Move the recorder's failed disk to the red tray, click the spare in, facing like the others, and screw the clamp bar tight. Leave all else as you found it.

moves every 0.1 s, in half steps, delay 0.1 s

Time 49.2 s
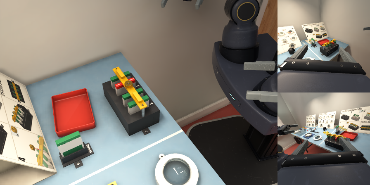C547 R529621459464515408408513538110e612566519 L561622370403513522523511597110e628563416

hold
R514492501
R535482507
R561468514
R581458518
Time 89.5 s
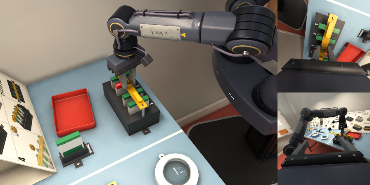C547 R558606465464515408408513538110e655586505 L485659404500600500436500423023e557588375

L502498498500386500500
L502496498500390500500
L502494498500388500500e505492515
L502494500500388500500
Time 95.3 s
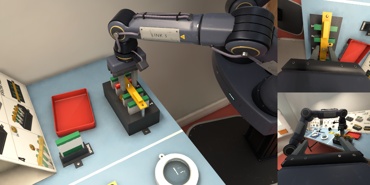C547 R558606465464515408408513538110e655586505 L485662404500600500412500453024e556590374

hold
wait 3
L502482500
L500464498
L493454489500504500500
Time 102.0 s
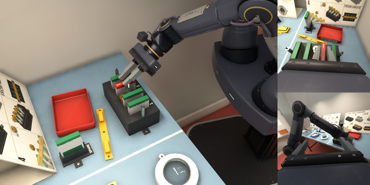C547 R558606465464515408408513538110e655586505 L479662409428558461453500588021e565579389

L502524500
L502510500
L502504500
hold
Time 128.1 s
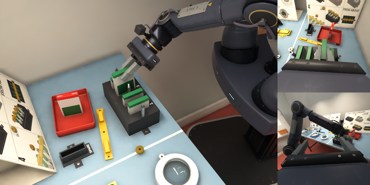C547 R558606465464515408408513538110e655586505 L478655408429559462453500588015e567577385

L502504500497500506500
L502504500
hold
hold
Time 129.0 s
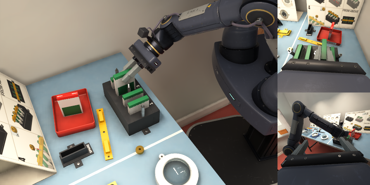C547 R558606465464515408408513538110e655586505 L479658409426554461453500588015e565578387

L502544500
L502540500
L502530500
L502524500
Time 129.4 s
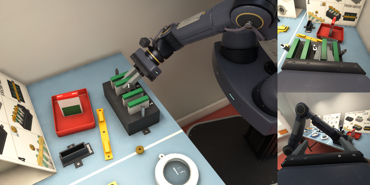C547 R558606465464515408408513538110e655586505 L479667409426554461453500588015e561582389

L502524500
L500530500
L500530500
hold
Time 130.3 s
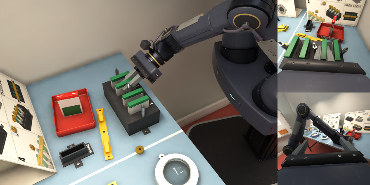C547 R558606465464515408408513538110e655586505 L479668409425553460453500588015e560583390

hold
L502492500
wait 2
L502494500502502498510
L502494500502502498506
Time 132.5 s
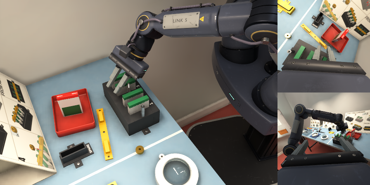C547 R558606465464515408408513538110e655586505 L471658395450582473423472557021e564583373

L483520466525474486500
L485520468525472486500
L485520468523472486500
L485520468521472486500
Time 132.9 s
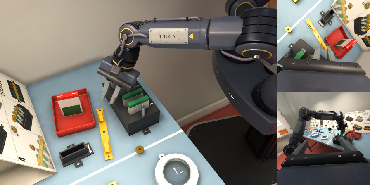C547 R558606465464515408408513538110e655586505 L468662388463591481411471535021e559589369

L485522468522470484500
L487526469522468484500
L489530473520468484500
L490532477518470482500
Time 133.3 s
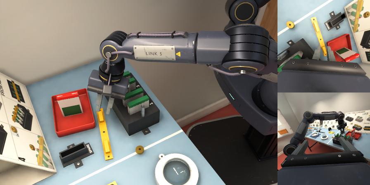C547 R558606465464515408408513538110e655586505 L465667382476596488403478512021e554596368

L494536483516470481500
L497540486514468481500
L501540490512470483500
L502538496512472483500
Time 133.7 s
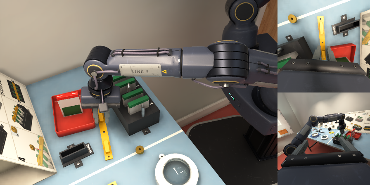C547 R558606465464515408408513538110e655586505 L463676378493600496401493485021e544610369

L502532498507480487500
L502530500505490492500
L502520500
L502512500500498500500
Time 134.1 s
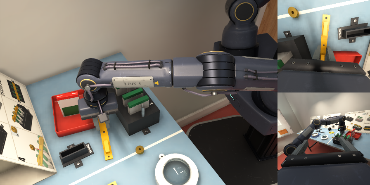C547 R558606465464515408408513538110e655586505 L463683378500600500403500476021e541616371

hold
L502500500
hold
hold
L502498500500500500519
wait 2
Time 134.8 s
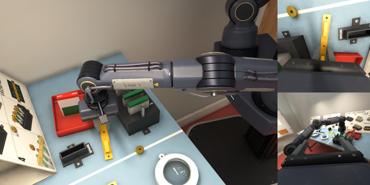C547 R558606465464515408408513538110e655586505 L463683378500600500403500475021e541617371

hold
hold
hold
L502506500
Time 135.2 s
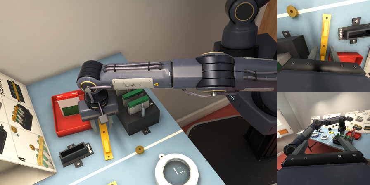C547 R558606465464515408408513538110e655586505 L463683378500600500403500475040e541617371

L502522500
L502530500
L502526500
L502514500
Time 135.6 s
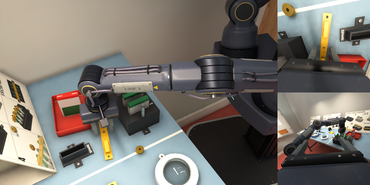C547 R558606465464515408408513538110e655586505 L463689378500600500403500475040e540619371

hold
hold
hold
L502498500500502502460
hold
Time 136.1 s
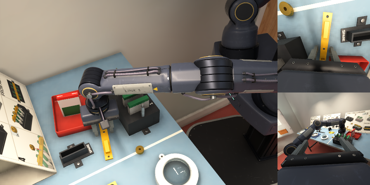C547 R558606465464515408408513538110e655586505 L463689378500600500403500475040e540619371

L502498498500500500500
hold
hold
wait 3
L502478502500498500500
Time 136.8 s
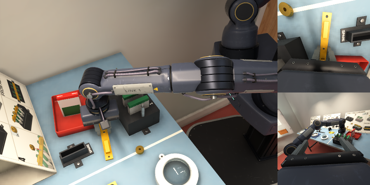C547 R558606465464515408408513538110e655586505 L463689378500600500403500476023e541618370

L504454502500496500500
L509426511500492500500
L520410520500490500500
L531404533500488500500
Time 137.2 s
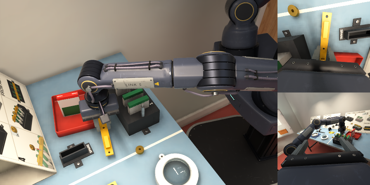C547 R558606465464515408408513538110e655586505 L464681379500600500404500473023e542615371

L540408544500486500500
L547420555500486500500e534440503
L554424564500486500500
L560434566500486498500
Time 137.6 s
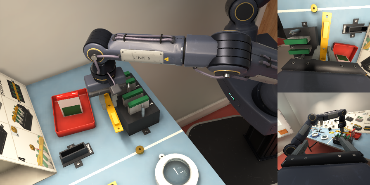C547 R558606465464515408408513538110e655586505 L471662388499600500407499464023e548601372

L560446566500486498500
L551478557500488500500
L538508542500492500500
L520520520
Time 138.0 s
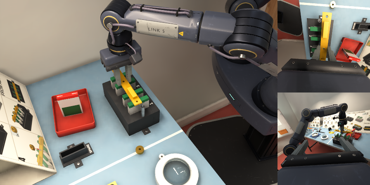C547 R558606465464515408408513538110e655586505 L483652401500600499411499455023e556590374

L507516507
L502510500
hold
L502498500
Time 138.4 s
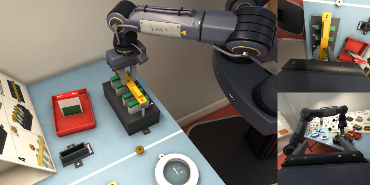C547 R558606465464515408408513538110e655586505 L485656404500600499412500453023e557589374

hold
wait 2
L502504500502498500500
L502512500
L502518498
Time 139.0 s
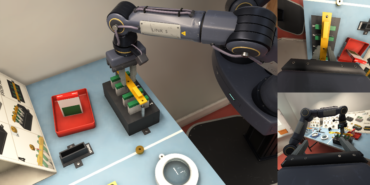C547 R558606465464515408408513538110e655586505 L485657404500600500412500453023e557589374

L502520498
L502518498
L502516500
L502510500
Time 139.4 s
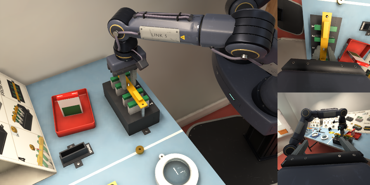C547 R558606465464515408408513538110e655586505 L485661404500600500412500453023e556590373

hold
hold
L502500500500500500517
hold
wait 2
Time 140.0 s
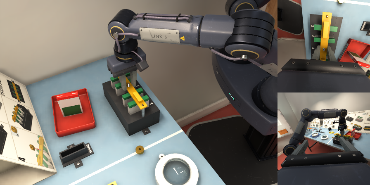C547 R558606465464515408408513538110e655586505 L485662404500600500412500453029e556590373

hold
hold
L502486496500498500500
L503466490500492500500
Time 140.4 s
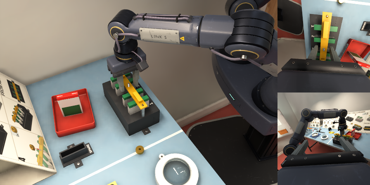C547 R558606465464515408408513538110e655586505 L485662404500600500412500453040e556591373

L507456469500482502500
L512460437500474502500
L519474413500468500500
L519488403500466500500
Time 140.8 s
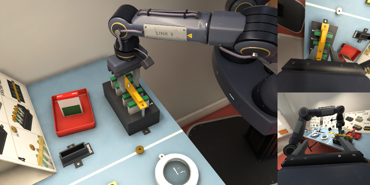C547 R558606465464515408408513538110e655586505 L487654393499600500422500438040e562586369

L520500401500464500500
L518512401500464500500
L517526409500464500500e520504460
L516544417500464500500
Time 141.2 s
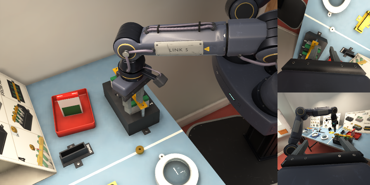C547 R558606465464515408408513538110e655586505 L490655375499600500438500422040e567585363

L515562431500464498500
L511578449500466500500
L507582469498468500500
L506578482498472500500
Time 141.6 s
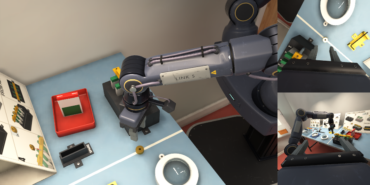C547 R558606465464515408408513538110e655586505 L493672361500600500462500407040e567588356

L503560494500480500500
L502540500
L502524500
L502510500
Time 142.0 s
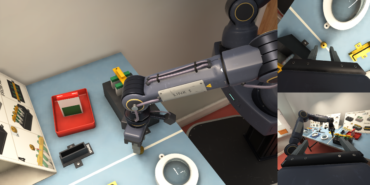C547 R558606465464515408408513538110e655586505 L493681360500600500471500404040e565591355

hold
hold
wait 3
L500498502
hold
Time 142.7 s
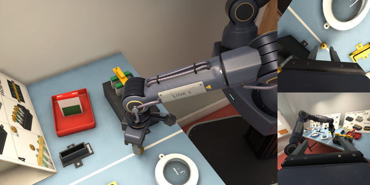C547 R558606465464515408408513538110e655586505 L493682360500600500471500404040e565591355

hold
L502498502
hold
L502502500
L502516500
L502532500
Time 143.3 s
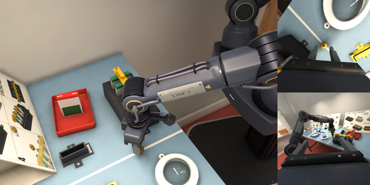C547 R558606465464515408408513538110e655586505 L493683360500600500471500404040e564592355

L502534500
L502524500
L502512500
hold
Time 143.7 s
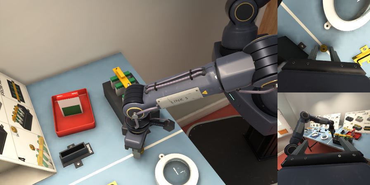C547 R558606465464515408408513538110e655586505 L493689360500600500471500404040e562594355

hold
hold
L502498502500498500460
hold
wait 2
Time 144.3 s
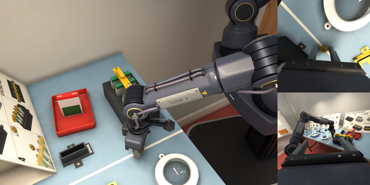C547 R558606465464515408408513538110e655586505 L493689360500600500471500404040e562594355

hold
hold
hold
hold
L502476500500496500500
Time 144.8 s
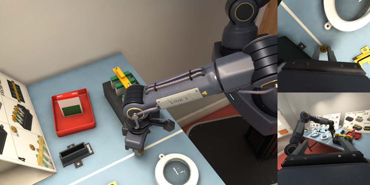C547 R558606465464515408408513538110e655586505 L493689360500600500471500404024e562594355

L502452502500490500500
L499422508500480500500
L499404514500470500500
L497398528500464500500
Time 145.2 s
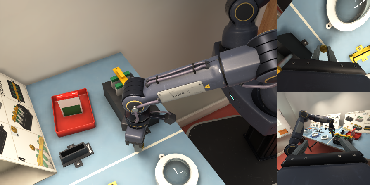C547 R558606465464515408408513538110e655586505 L493680361500600500479500402024e565590356

L494398542500462500500
L490412561500464500500
L488428577500464500500
L485448593500464500500
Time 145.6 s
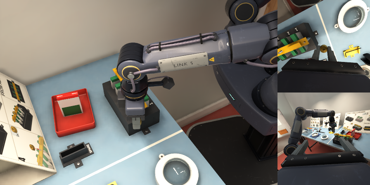C547 R558606465464515408408513538110e655586505 L491660369500600500505500400024e567584363

L482466599500464500500
L482478605500462500500
L482488605500462500500e471508551
L485504587500470500500
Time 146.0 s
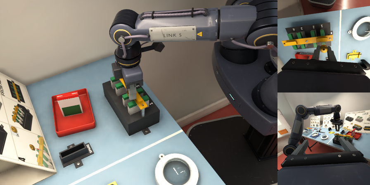C547 R558606465464515408408513538110e655586505 L487651392500600500535500406024e562583377

L489518567500476500500
L496522536500486502500
L501518512
L502508498
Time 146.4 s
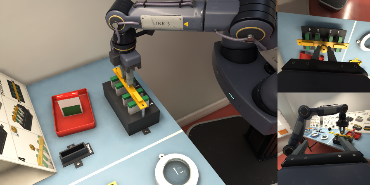C547 R558606465464515408408513538110e655586505 L484654404500600499548499412024e559585382

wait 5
L502498498
hold
hold
hold
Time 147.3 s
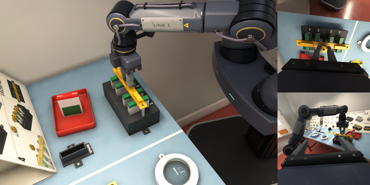C547 R558606465464515408408513538110e655586505 L484656404500600500548500412024e559585381

L504504500
L504512500
L502516498
L502518500
L502510500
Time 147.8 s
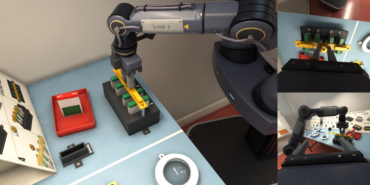C547 R558606465464515408408513538110e655586505 L485658404500600500548500412024e558585381

hold
hold
L502500500500546498500
L502502500500592498500
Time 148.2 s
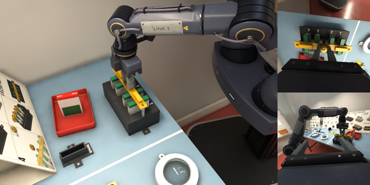C547 R558606465464515408408513538110e655586505 L485659404500600500546500411023e558586381

L502502500500612500500
L502500500500616500500
L502500500500616500500
L504502500500614500500
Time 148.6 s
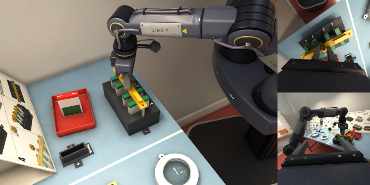C547 R558606465464515408408513538110e655586505 L485659404500600500467500406023e557588377

L504502500500614500500
L504502498500616500500e492518477
L504502498500616500500
L504502498498614500500
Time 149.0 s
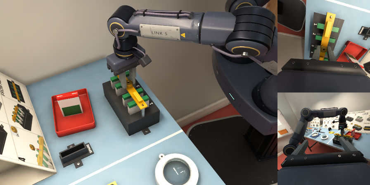C547 R558606465464515408408513538110e655586505 L485659405500600500408500460023e556591372

L502502498498616500500
L502502498500618500500
L502502498500618500500
L502502498500616500500
